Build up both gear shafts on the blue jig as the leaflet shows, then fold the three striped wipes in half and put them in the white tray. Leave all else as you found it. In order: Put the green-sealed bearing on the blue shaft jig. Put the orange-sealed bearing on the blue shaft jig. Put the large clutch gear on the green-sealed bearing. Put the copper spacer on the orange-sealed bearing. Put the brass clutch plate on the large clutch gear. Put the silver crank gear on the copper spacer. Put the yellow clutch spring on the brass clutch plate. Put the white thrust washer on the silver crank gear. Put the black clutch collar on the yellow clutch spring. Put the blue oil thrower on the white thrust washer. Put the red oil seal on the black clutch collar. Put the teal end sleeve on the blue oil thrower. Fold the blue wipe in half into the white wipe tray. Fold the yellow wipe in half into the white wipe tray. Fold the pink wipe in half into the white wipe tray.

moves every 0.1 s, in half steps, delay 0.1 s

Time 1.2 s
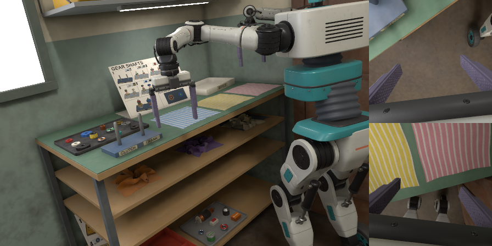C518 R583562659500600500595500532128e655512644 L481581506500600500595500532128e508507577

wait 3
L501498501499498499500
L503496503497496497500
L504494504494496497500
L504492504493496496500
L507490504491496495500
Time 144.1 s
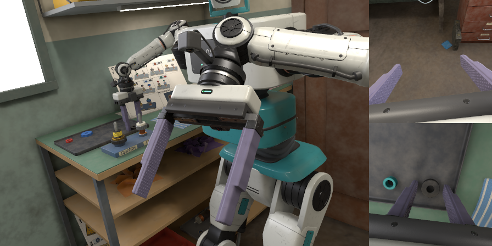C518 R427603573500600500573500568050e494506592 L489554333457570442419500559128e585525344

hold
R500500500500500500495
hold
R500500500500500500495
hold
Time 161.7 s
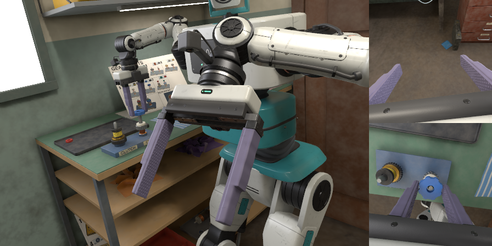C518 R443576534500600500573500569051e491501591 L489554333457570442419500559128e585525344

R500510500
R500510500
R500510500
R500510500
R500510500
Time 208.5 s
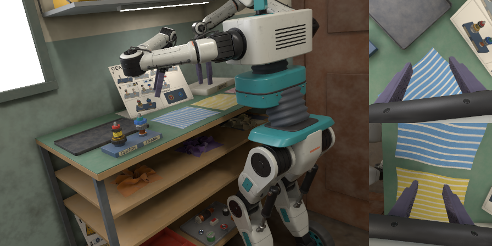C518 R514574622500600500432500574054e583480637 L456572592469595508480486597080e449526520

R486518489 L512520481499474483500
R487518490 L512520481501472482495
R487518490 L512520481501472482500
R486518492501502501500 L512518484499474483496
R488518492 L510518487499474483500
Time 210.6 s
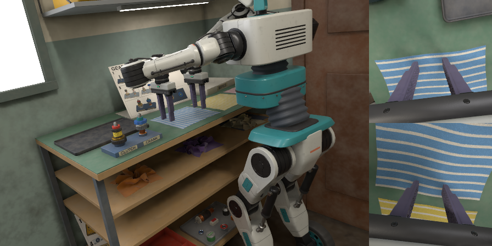C518 R504601614500600500433500574051e567497632 L466600579500600500433500575051e452533506

R500512500500502500500 L499512499
R501512501 L500512500500500500500
R500508500 L500508500
R500504500e502510507 L500504500
R500502500e502512510 L500502500
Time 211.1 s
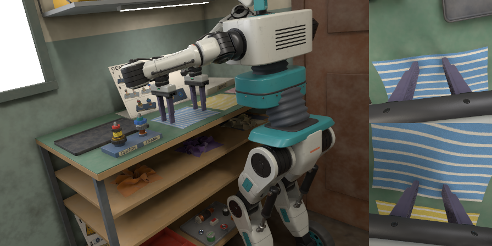C518 R504603614500600500434500575051e567499633 L466603579500600501433500574051e452533505

Re502504504
hold
hold
hold
R500502500 L500502500
R500504500
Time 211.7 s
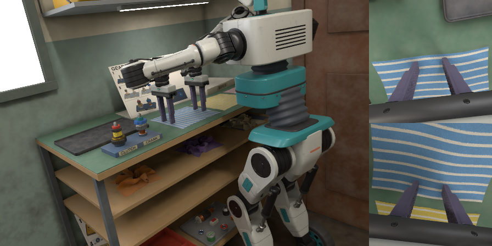C518 R504603614500600500434500575051e567500633 L466603579500600501433500574051e452533505

R500506500 L500504500
R500506500
R500508500500500500497 L500502500
R500506500500500500496 L500502500
R500506500500500500509 L500504500
L500504500500500500497
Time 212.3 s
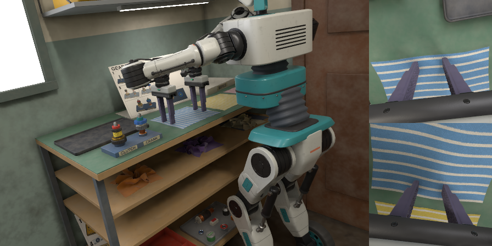C518 R504604614500600500434500575051e567501633 L466604579500600501433499574051e452534505

hold
R500506500500500500497 L500504500500500500493
R500506500
hold
hold
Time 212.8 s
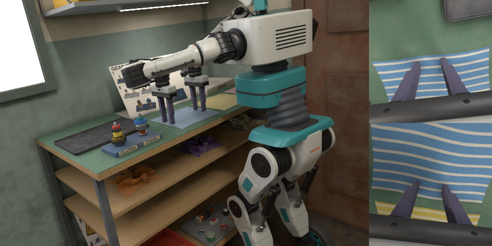C518 R504604614500600500434500575045e567501633 L466604579500600500433500574044e452534505

L499506501
R500504500
R500504500500498500495 L499504501500500500495
hold
hold
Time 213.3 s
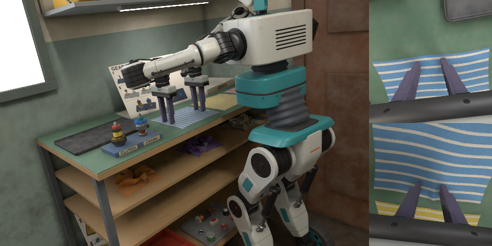C518 R504604614500600500433500574041e567501633 L466604579500600500433500574041e452534506

R499506501
R499506501500500500494 L499504501501500499494
hold
R500506500500500500494 L497506500500500500495
hold
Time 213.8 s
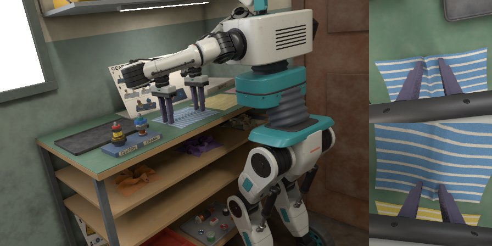C518 R504604614500600500433500575030e567501633 L466604579500600500433500574030e452534506

R500504500500500500495 L499506499500500500494
hold
R499506501500500500494 L499504499500500500495
hold
R500506500500500500495 L497506500500500500494
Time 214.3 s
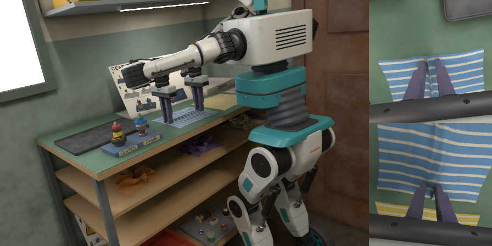C518 R504604614500600500434500575016e567501633 L466604579500600501433500574015e452534505

hold
R501506501500500500494 L499506501500500500495
hold
R503506500499500499497 L497506500500500500496
hold
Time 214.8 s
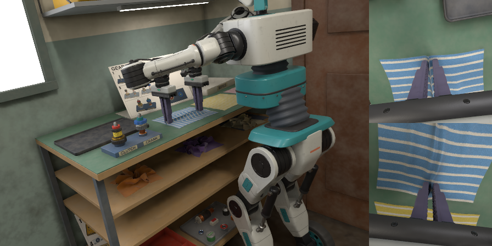C518 R504604614499600500434499575004e567501633 L466604579501600500433500574006e452534506

R501508499499498499504
L497504500
R501506499500500497495
L496506502
R501506499500500500500
